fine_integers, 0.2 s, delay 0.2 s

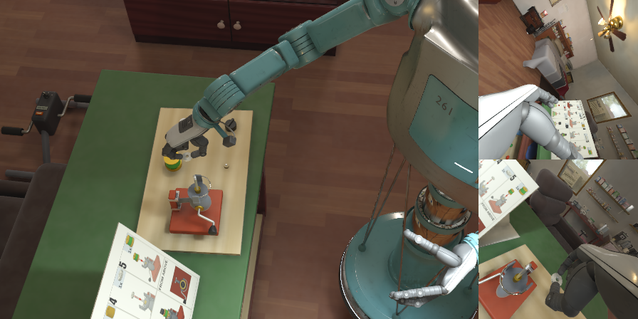R 516 -418 989, 0 0 -100, 83 -56 0, 9, tips 18 30 106, 18 63 108, 6 45 67. L 379 114 1091, 63 -76 17, -76 -54 37, 96, tips 15 12 123, 21 -106 124, 4 -106 125. Camera 854 301 2159, -31 -45 -84, -78 63 -6
51614,-41813,98912,-27712,-14795,-86,876,1756,3014,10629,1766,6325,10782,641,4455,6656,37886,11414,109127,15446,-3933,15254,9600,1515,1193,12311,2122,-10562,12426,406,-10615,12531

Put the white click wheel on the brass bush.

53417,-36550,100214,-27686,-14795,-55,0,1756,3240,10496,1774,5929,10627,643,4457,6646,37910,11429,109104,15457,-3921,15259,9600,1514,1192,12312,2123,-10561,12426,406,-10614,12531
